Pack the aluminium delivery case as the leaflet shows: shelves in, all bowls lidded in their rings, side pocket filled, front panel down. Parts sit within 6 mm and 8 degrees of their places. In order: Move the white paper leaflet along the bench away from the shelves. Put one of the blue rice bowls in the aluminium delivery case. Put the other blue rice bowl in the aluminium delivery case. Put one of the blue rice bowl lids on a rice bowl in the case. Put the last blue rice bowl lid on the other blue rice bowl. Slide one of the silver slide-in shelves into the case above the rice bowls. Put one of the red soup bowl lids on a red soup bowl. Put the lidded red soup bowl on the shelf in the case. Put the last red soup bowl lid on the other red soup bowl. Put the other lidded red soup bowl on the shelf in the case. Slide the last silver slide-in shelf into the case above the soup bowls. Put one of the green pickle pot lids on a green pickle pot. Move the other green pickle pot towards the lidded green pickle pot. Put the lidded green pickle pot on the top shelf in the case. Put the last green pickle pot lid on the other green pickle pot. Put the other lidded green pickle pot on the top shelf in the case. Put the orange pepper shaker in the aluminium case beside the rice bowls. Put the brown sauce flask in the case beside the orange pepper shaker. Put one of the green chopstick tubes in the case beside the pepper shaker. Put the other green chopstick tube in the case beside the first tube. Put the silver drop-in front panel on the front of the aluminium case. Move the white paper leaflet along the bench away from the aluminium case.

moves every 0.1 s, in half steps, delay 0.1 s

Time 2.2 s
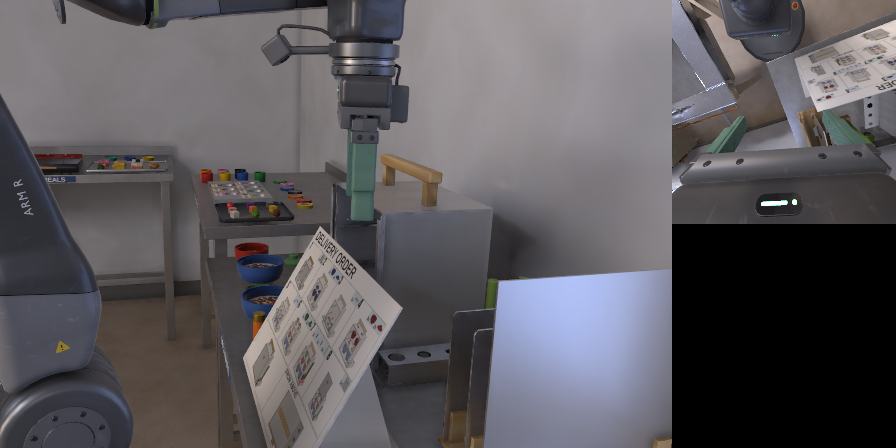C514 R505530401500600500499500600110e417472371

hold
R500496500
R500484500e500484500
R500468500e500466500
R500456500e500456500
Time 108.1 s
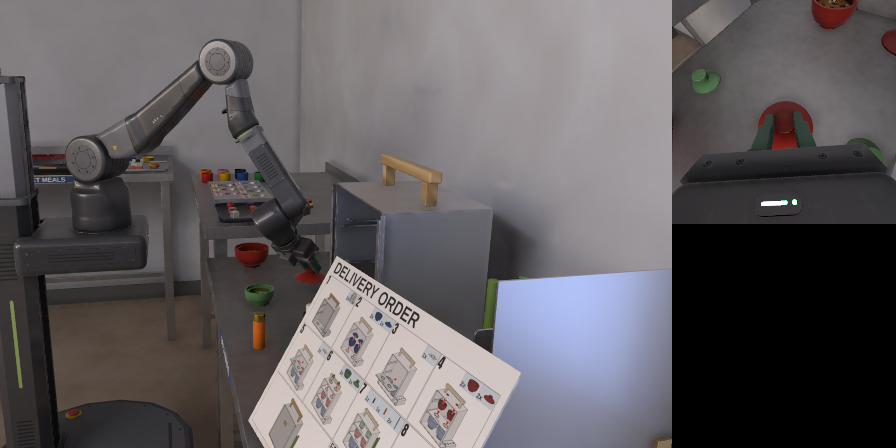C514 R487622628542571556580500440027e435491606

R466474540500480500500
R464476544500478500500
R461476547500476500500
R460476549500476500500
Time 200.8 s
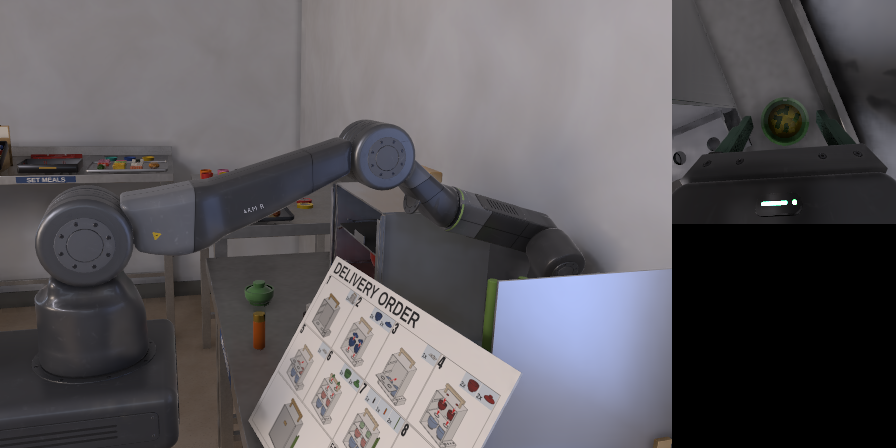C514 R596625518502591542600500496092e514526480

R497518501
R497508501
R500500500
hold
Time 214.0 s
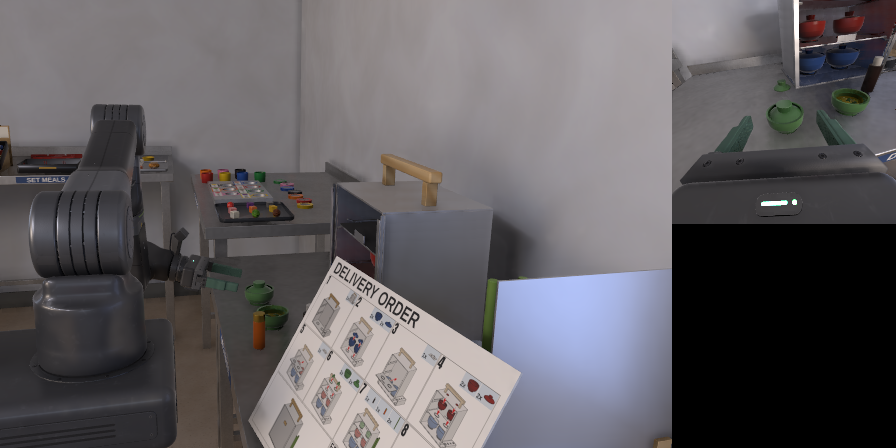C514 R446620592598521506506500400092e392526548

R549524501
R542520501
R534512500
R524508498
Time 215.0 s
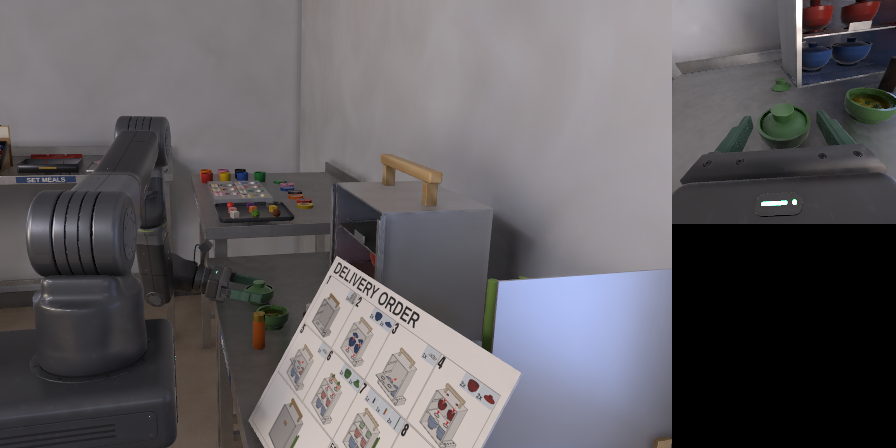C514 R458626592598521506506500400092e403531551

R501498498501500498460
R500500500500500500460
hold
R501498498500500500460
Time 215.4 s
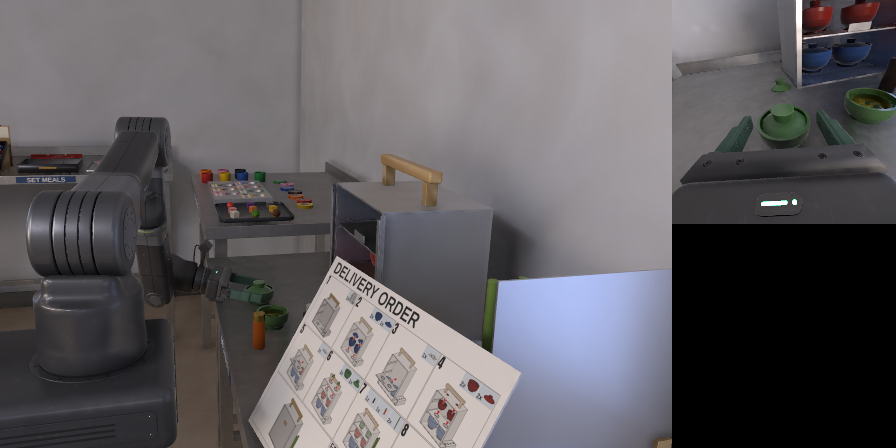C514 R458626592598520506506500400091e403532551

R501498498500500500460
R501498498502500501490
R501498498502500501490
R501498498500500500490
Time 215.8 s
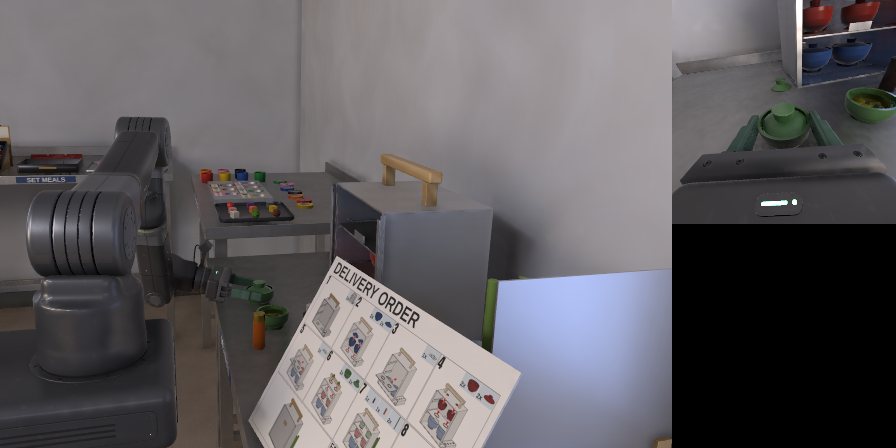C514 R458626592598521506506500400070e403532551

hold
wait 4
R499480497
R501460496
R515444484
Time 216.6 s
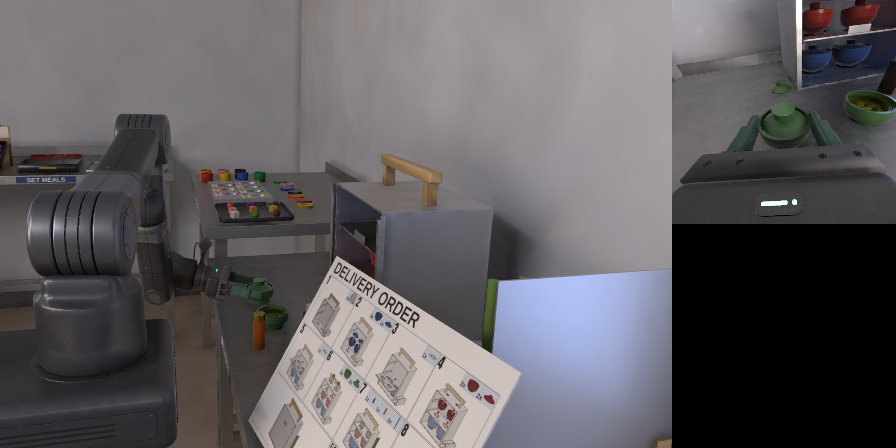C514 R458623592598521506506500400070e403530551

R527440474500498500500
R533444470
R533448468501498498500
R533452468501496498500
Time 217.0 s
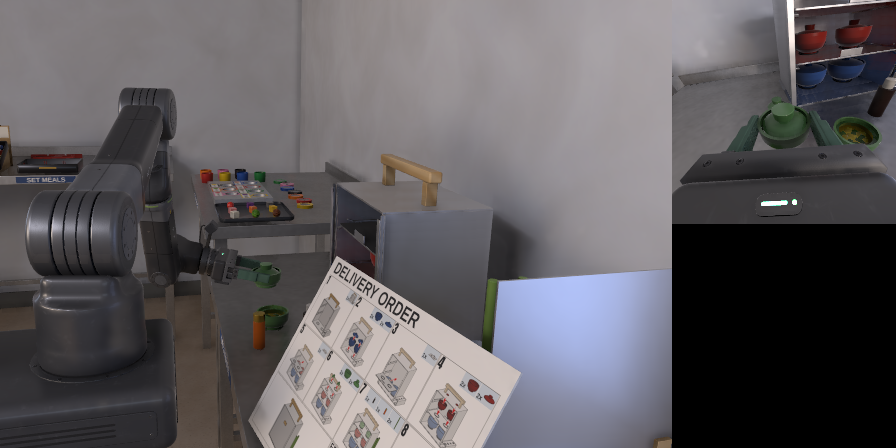C514 R464612587598521507508500400070e407517547

R533452468
R534448466500498500500
R537446465500496500500
R534448466
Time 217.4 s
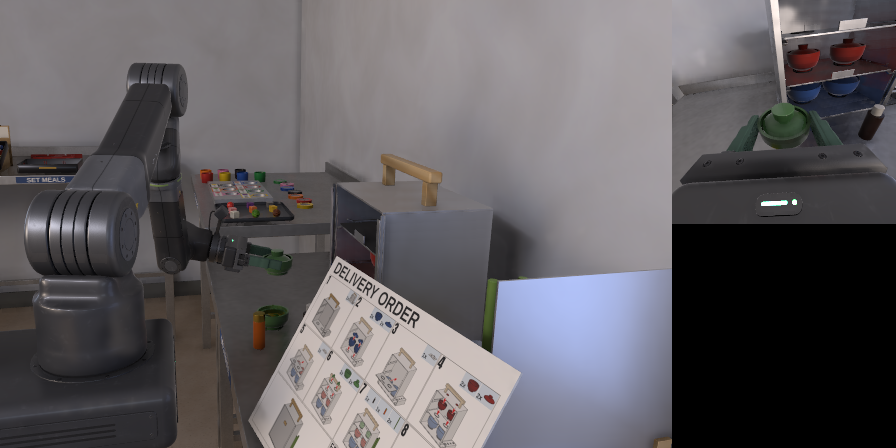C514 R471601580597521510510500401070e414506543

R533452468500498500500
R531452469500498500500
R533450468501496498500
R534446466
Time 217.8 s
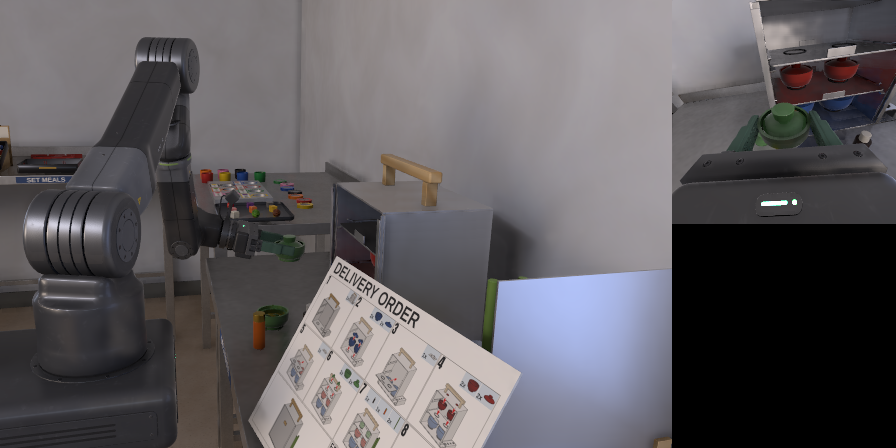C514 R478590573597521513513500401070e420494537

R535446464500496500500
R534450466
R531454469500498500500
R530456471501498498500
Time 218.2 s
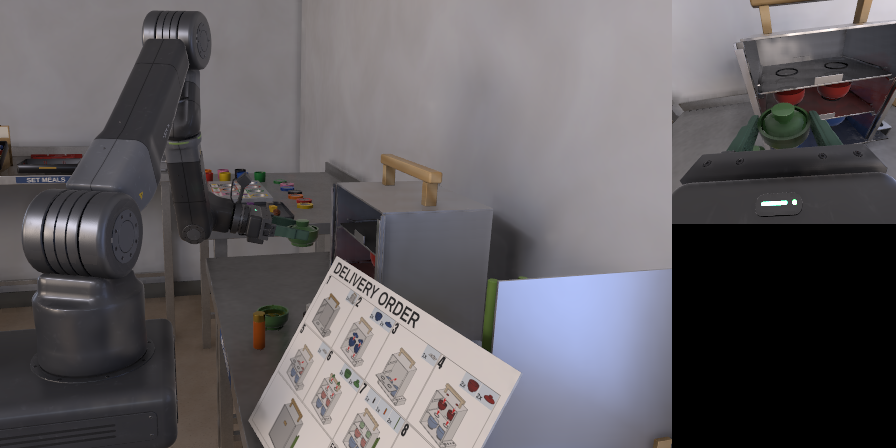C514 R486580566597521515515500401070e427483528

R528456470501498498500
R528458472500498500500
R521464478500498500500
R512480485
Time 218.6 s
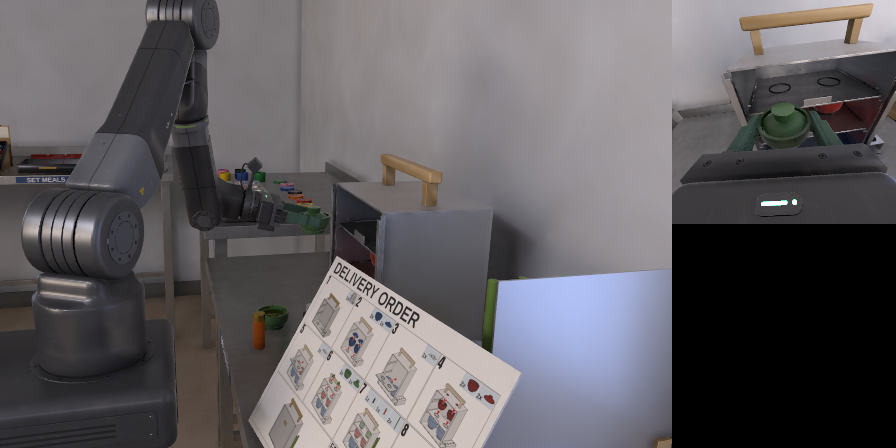C514 R492571561596521517517500401070e432475519

hold
R501498498
hold
R499498497500498500500
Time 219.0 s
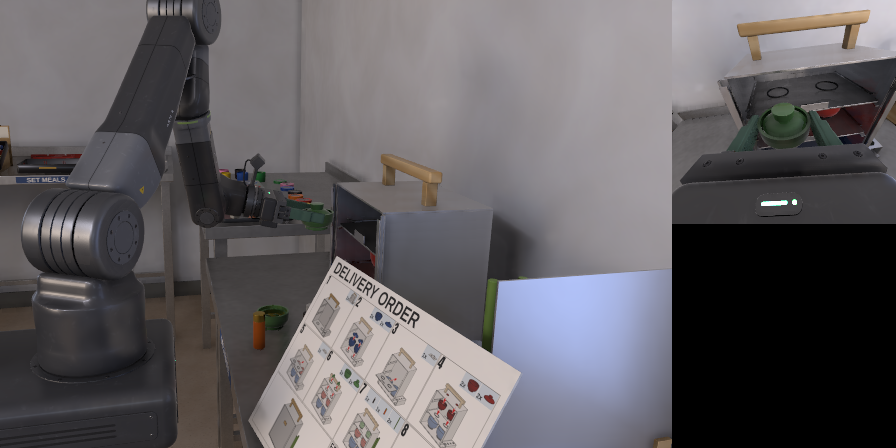C514 R493569560596520517517500402070e434473517

hold
hold
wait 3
R498496499
hold
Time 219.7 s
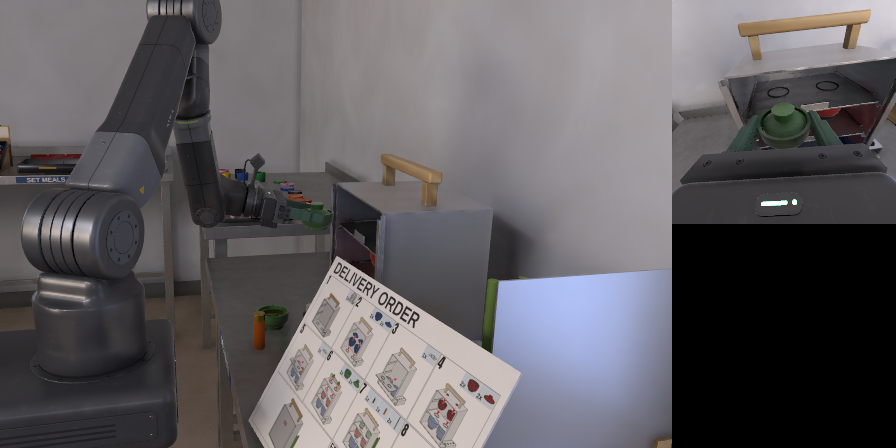C514 R493569560596521518518500402070e434473517

hold
hold
R518500503
R540502508
R553502511
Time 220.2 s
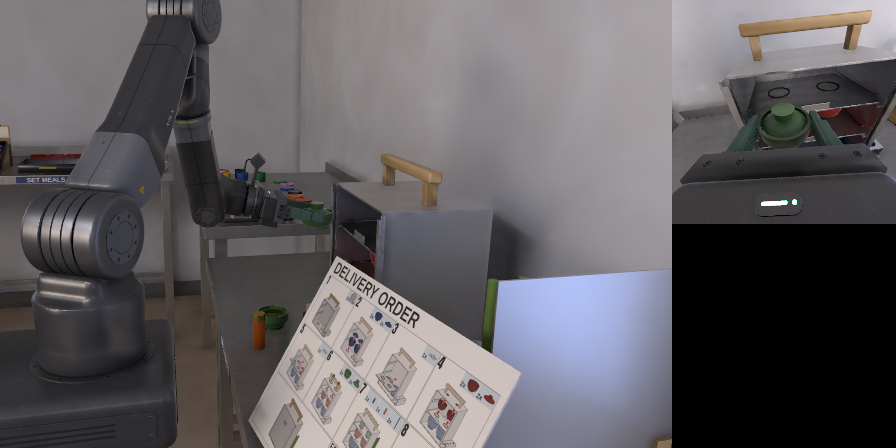C514 R494569560596520518518500402070e435473517

R557500513
R557500513
R559500514
R559500514
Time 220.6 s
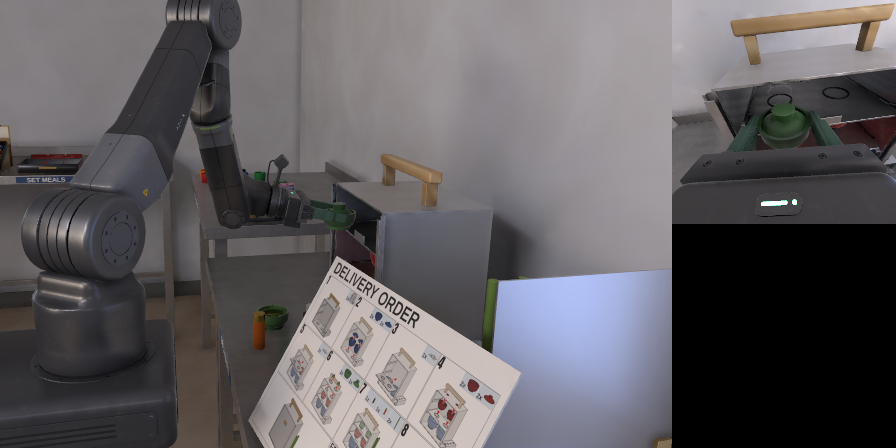C514 R506570564596521518518500402070e443475516

R557498513
R556498515
R557498513
R557498513
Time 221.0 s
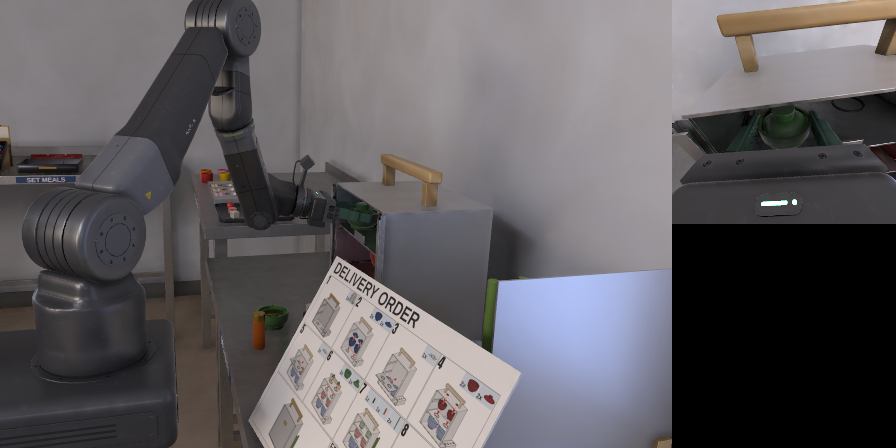C514 R520570567596521518518500402070e451478516

R557498513
R551498513
R540498508
R522502504
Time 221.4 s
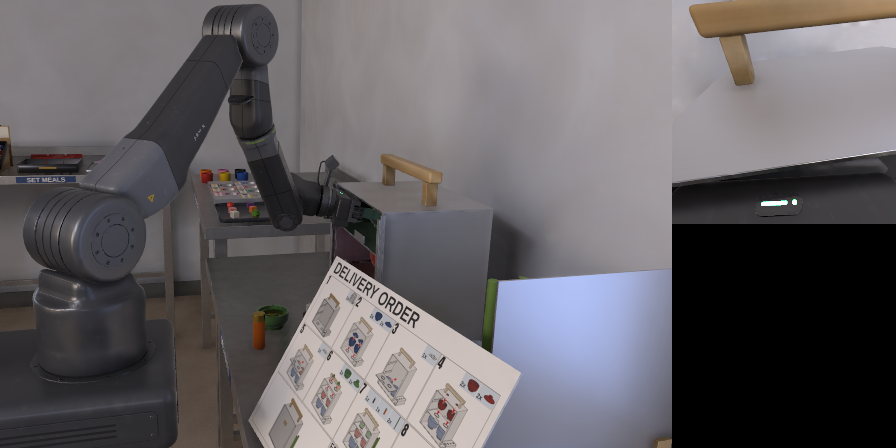C514 R532571571596521518518500402070e458481515

R506506500
R498504499
hold
hold
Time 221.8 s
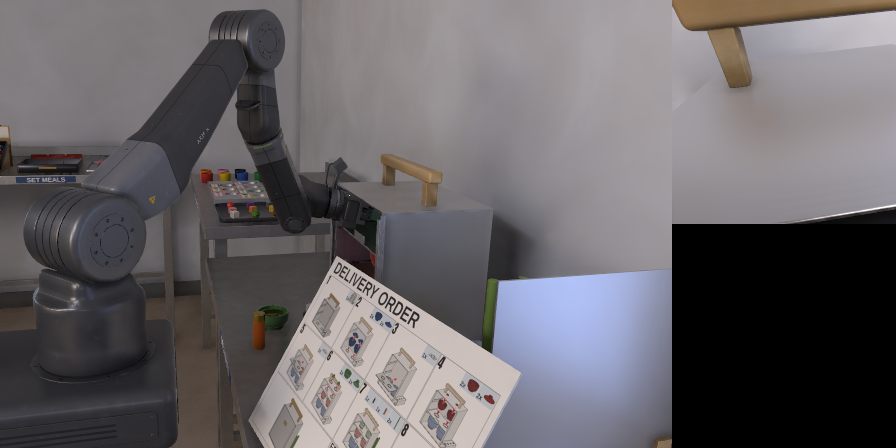C514 R535572572596521518518500402070e460483516

R499496497
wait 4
R497496497
hold
R499496497
hold
R499498497500500500513
hold
hold
hold
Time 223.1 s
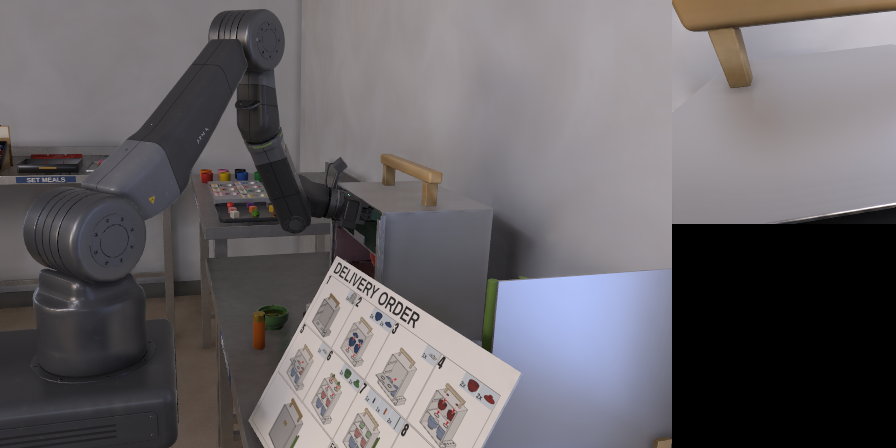C514 R535572572596521518518500402070e460483516

hold
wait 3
R481496493
R461494490
R443492487
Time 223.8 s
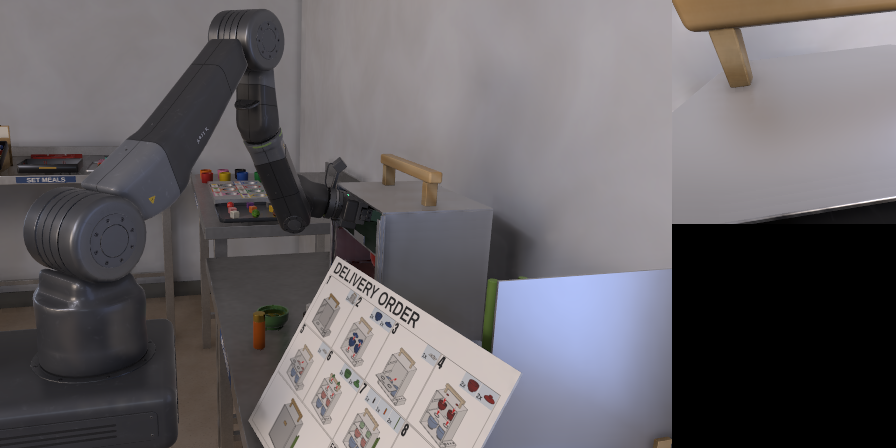C514 R534572571596521518518500402083e459483516

R432496483
R422498481
R416498479
R414498478
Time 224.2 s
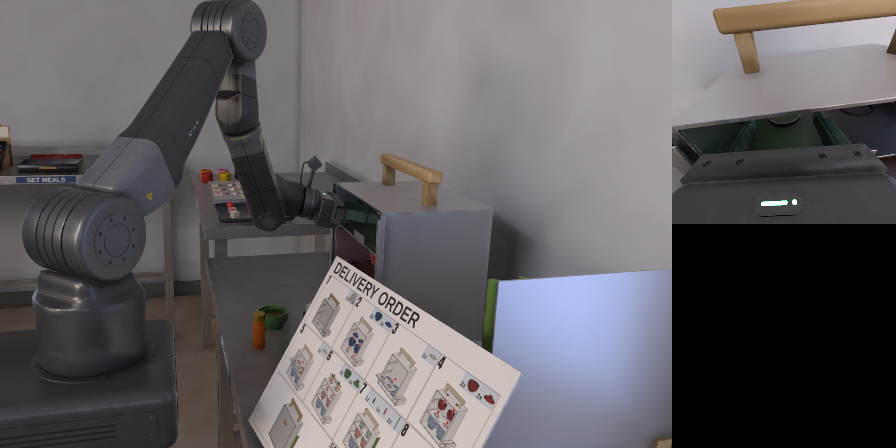C514 R520571568596521518518500402083e451479516

R419498478
R432500481
R452500486
R475498493
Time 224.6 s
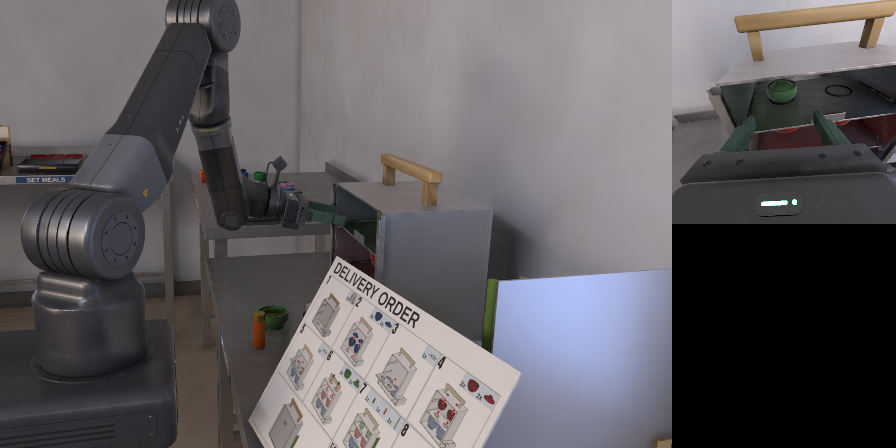C514 R502571564596521518519500402083e440476518

hold
hold
hold
hold
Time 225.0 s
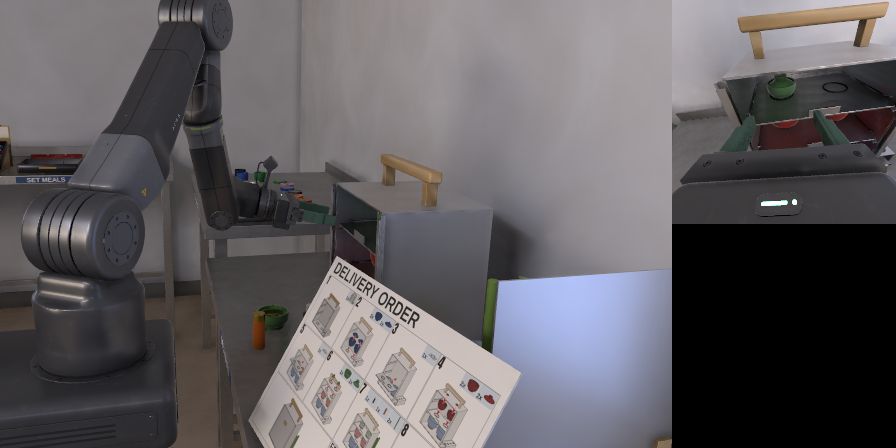C514 R499571564596521518518500402083e438475518

hold
hold
R501500498
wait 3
R489512507499502502467
R478530518500502506500
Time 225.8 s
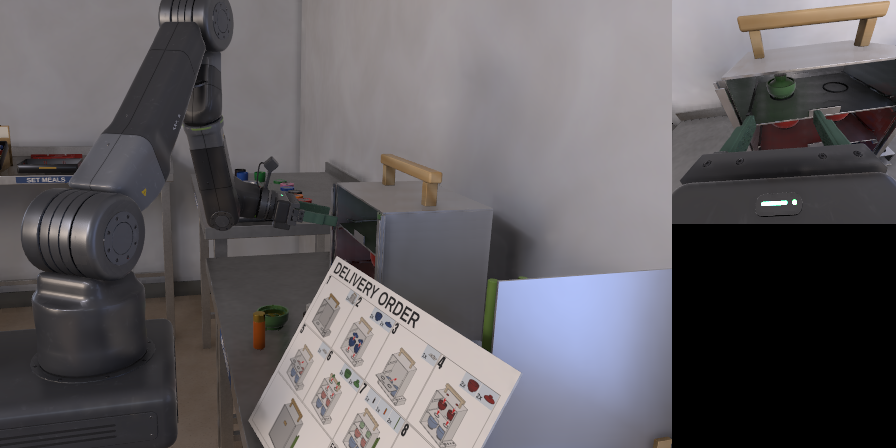C514 R499571564596521518518500402083e438475518

R469550537499504519500
R468564552497508531500
R466570562497510537500
R468574567497510537500
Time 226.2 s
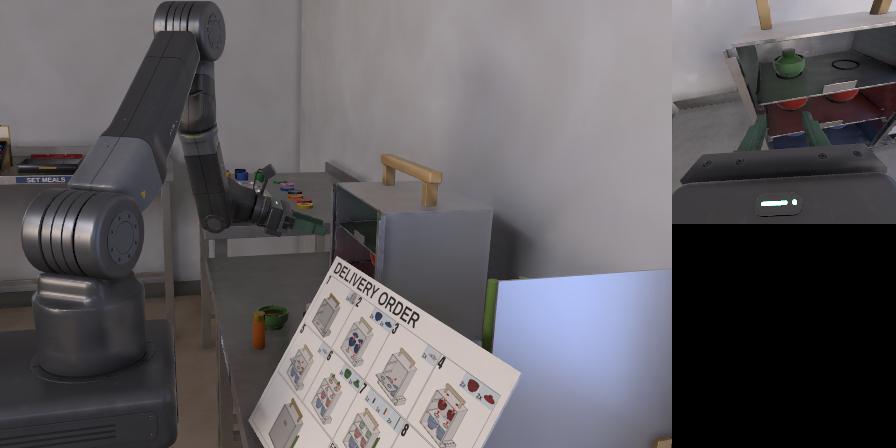C514 R494581571593533514514501401050e433480524

R478578569497510537500
R490580567497508535500
R507574562496506533500
R519564556498506529500
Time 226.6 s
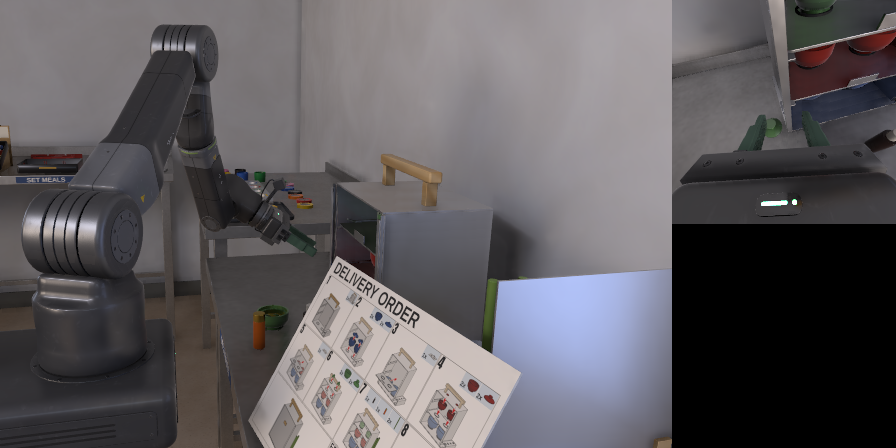C514 R489599587581558506506501400050e430490533

R523548541499506521500
R521530525500504513500
R511512511
R504502501
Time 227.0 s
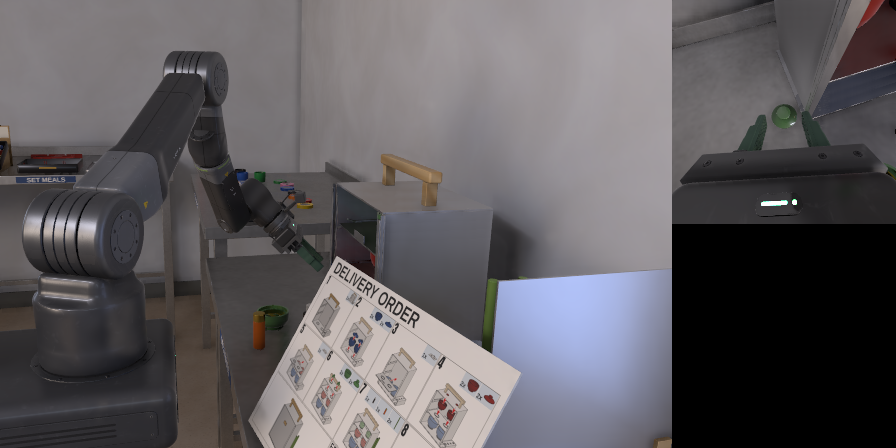C514 R494610596571570501502500400050e433500539

hold
hold
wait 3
R508512496
R516526497
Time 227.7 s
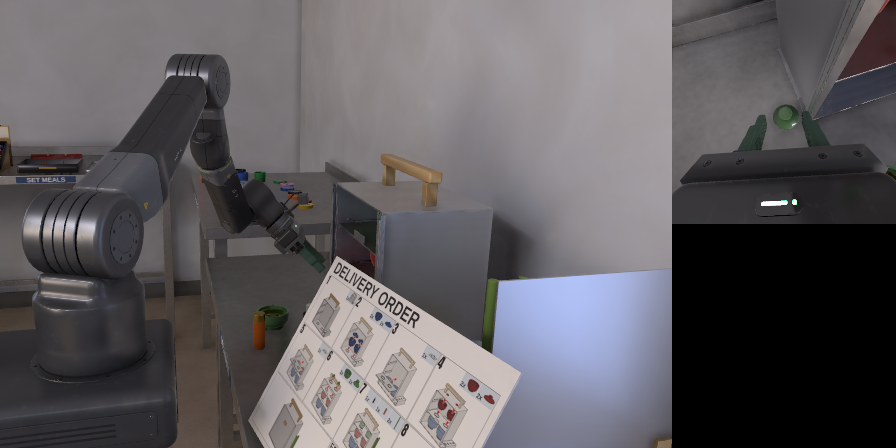C514 R494611597571571502502500400050e434501539

R524536498
R526538499
R524538498
R520534499
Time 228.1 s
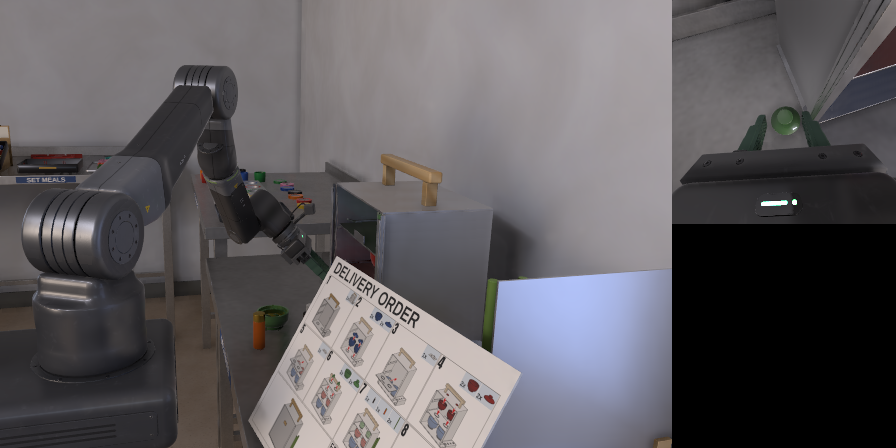C514 R499618597571571501502500400050e438507541

R516530497
R513524499
R511522498
R507518498
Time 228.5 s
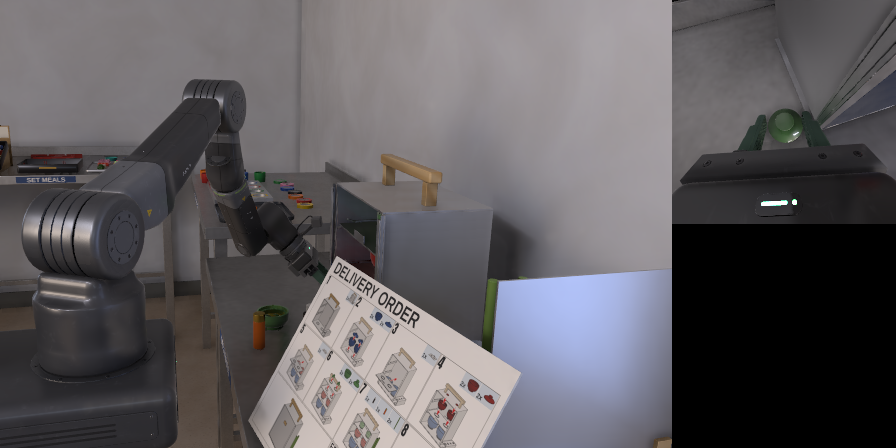C514 R503625597571571501502500400050e441513543

R503510499
R501500498
hold
hold
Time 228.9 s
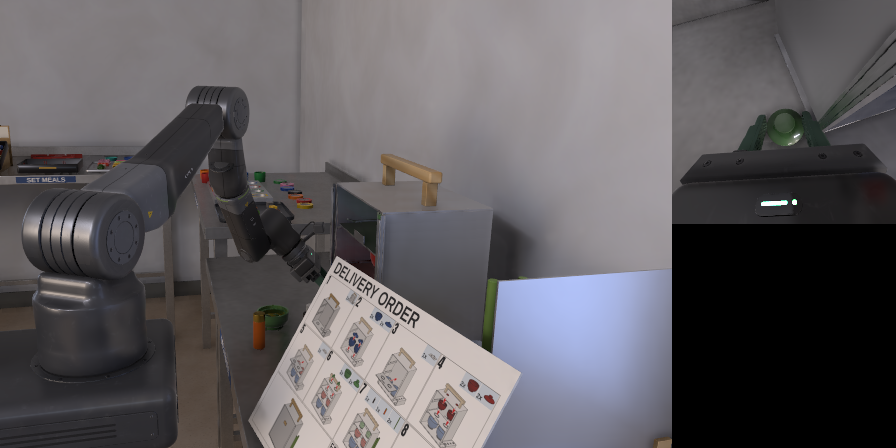C514 R504628597571571501502500400050e442515543

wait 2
R498498499500500500460
R498498499500500500460
R499498497500500500460
hold
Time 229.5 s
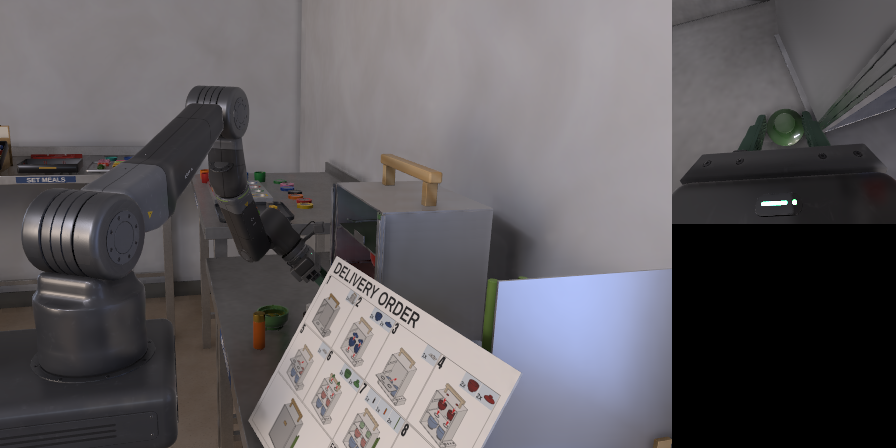C514 R504628597571571501502500400050e442515543

R499498497500500500460
R499498497500500500471
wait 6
R498482499
R496466499
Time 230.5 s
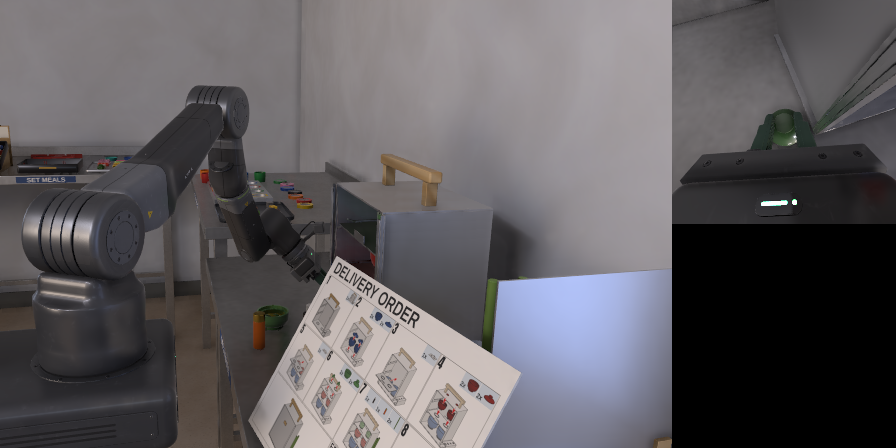C514 R504628597571571501502500400027e442515543

R480462501
R458466504500502500500
R434470494501506498500
R420476479501510498500
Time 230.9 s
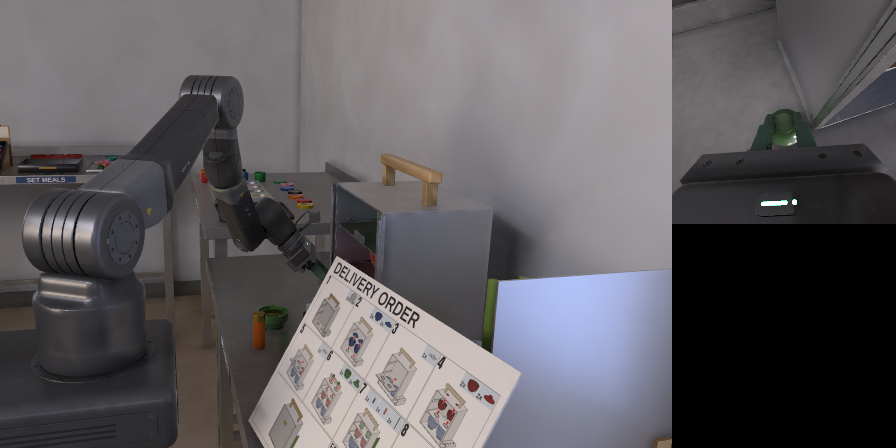C514 R500621598571571501502500400027e438510542

R419476461500512500500
R424474446499512502500
R430470437500510500500
R435470435500510500500
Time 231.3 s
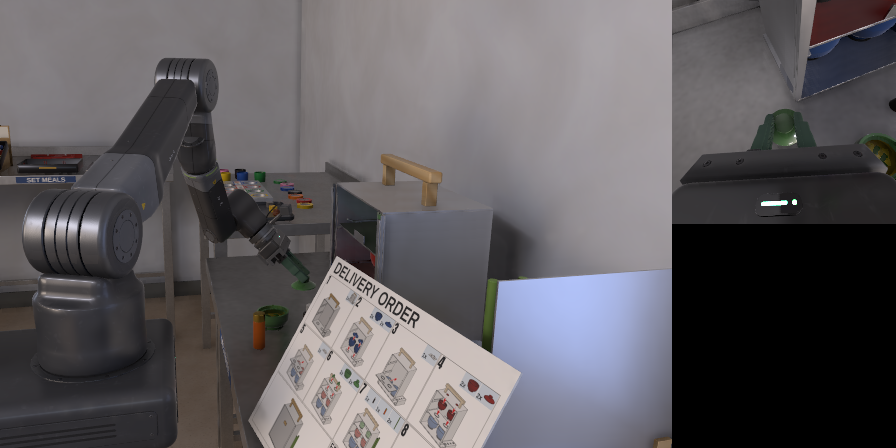C514 R483616590571571496494500400027e427501540

R441470435500510500500
R448472440499510502500
R460480453
R473488469500504500500
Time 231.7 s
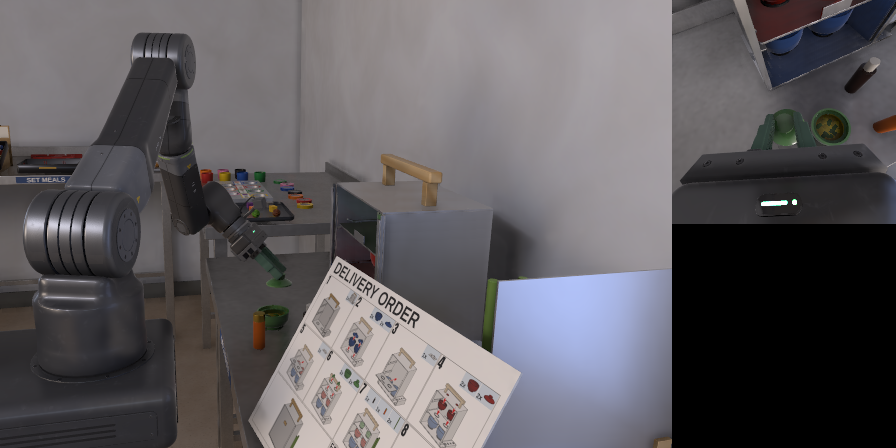C514 R470610577570571491487501401027e418491535

R489494483
hold
R501498498
hold
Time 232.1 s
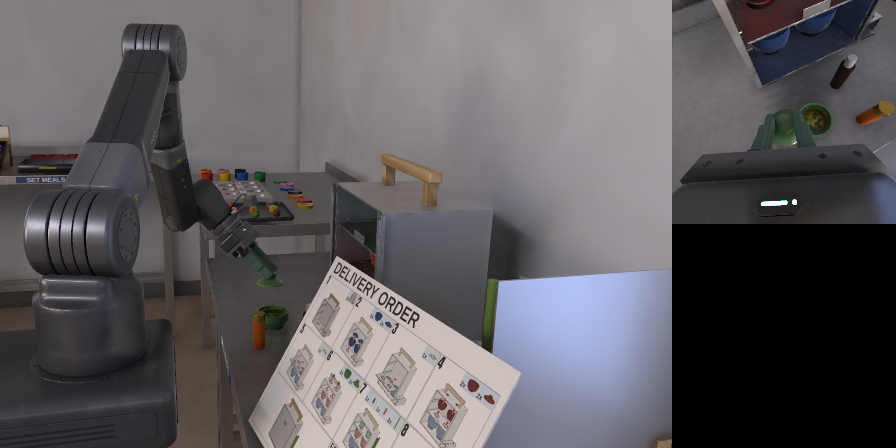C514 R466608573570571490485501401027e416489533

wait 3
R503506486
R504514472
R506520462
R507522458
R508524456
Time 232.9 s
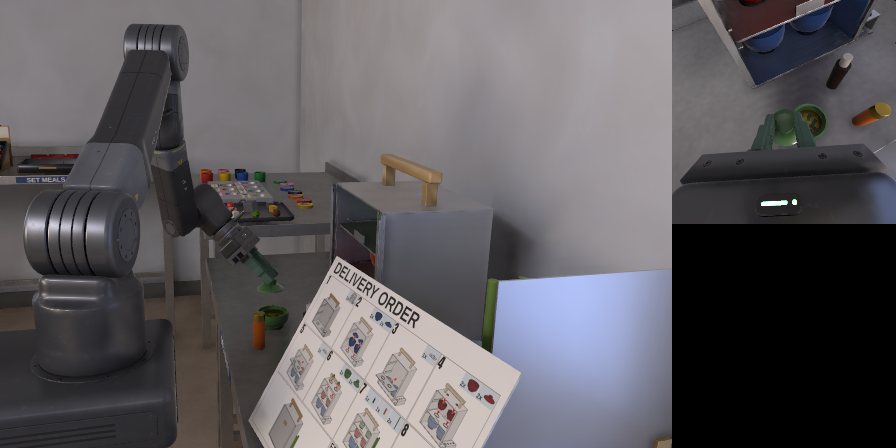C514 R467611568570571490485501401027e417489533

R510524457
R508522462
R505518470
R503514482
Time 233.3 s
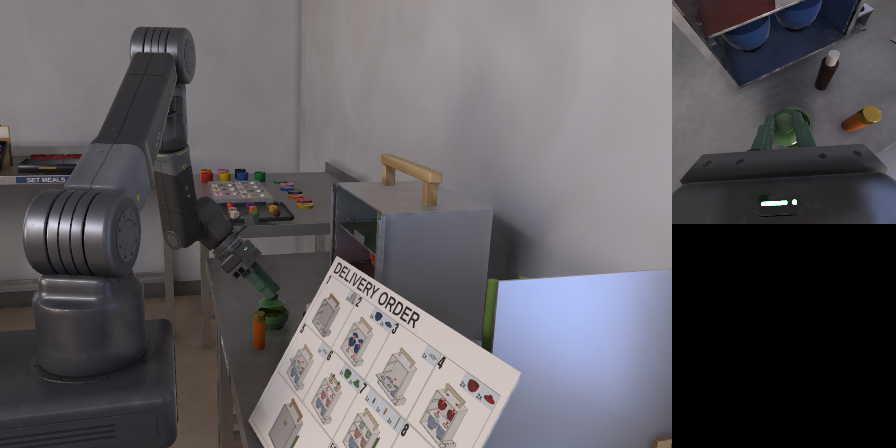C514 R469616560570571490485501401027e420490534

R501514492
R501514498
R500512500
hold
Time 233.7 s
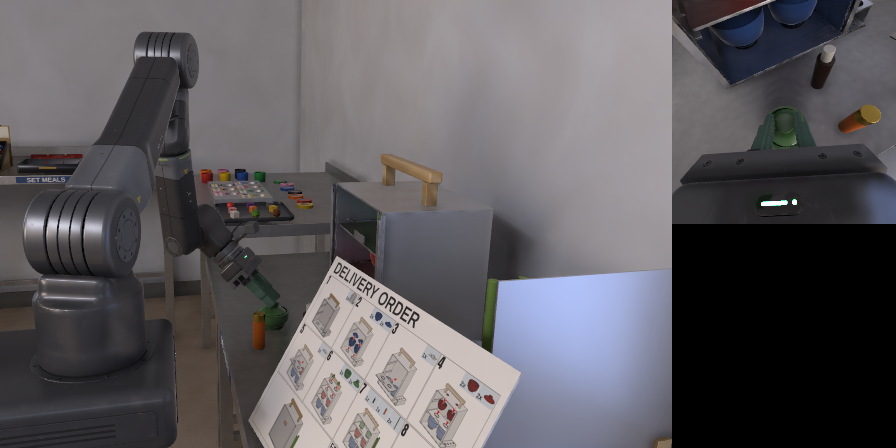C514 R469619557570570490485500401027e420492535

hold
R501508498
hold
hold
R503508499
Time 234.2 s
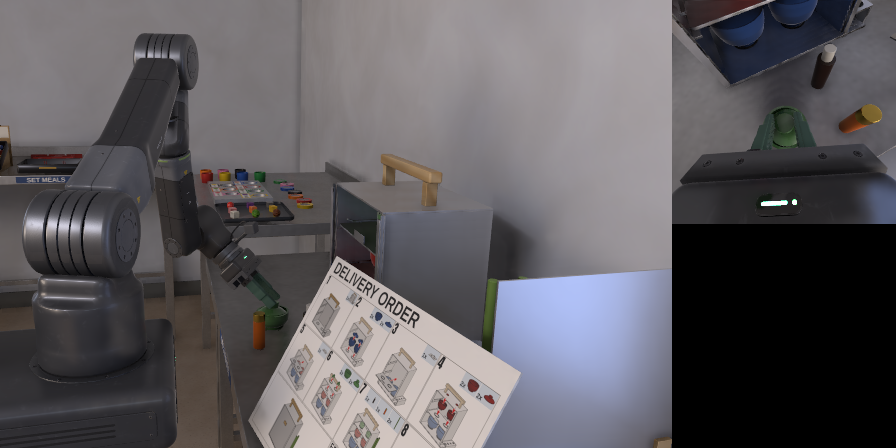C514 R469620557571570490485500401027e420493536

R504508500
R502506501
R498506499
R496506499
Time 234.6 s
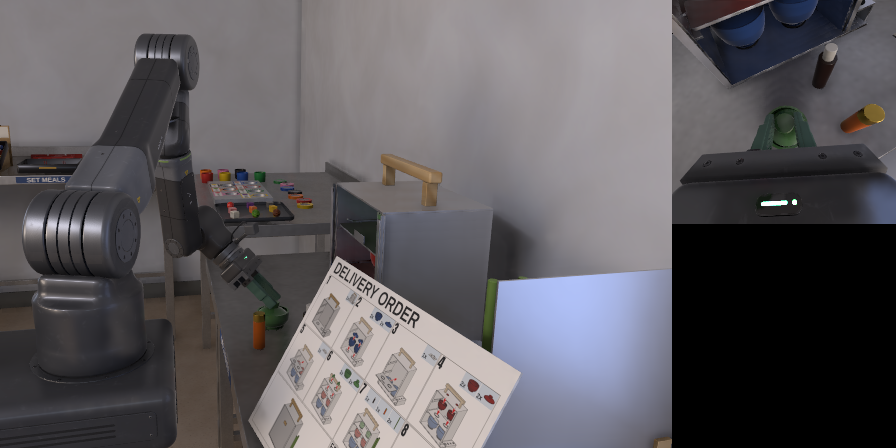C514 R469620558571570490485501401027e421493536

R496506494497500503500
R498506493
R501506492
R505506493
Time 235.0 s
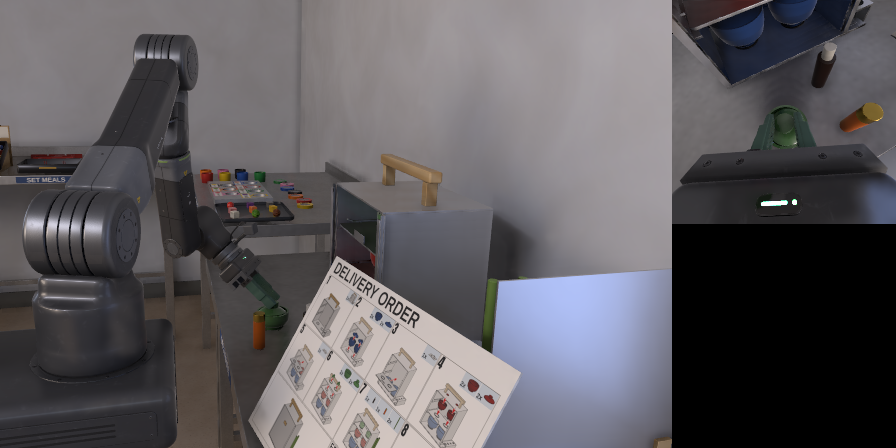C514 R469620558571570490485501401027e420493536

R506506496
R503506497
R501506498
hold
